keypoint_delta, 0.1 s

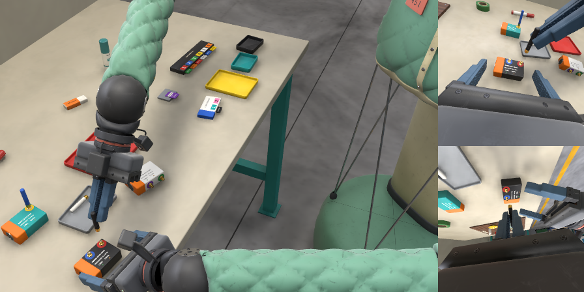R -219 656 554, -23 80 -56, 92 0 -39, 7. L -199 707 497, -75 44 49, 55 0 84, 98. Camera 761, 0 67 75, 100 0 0

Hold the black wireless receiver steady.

R500502501507499496494499502 L497506503498501495502499502
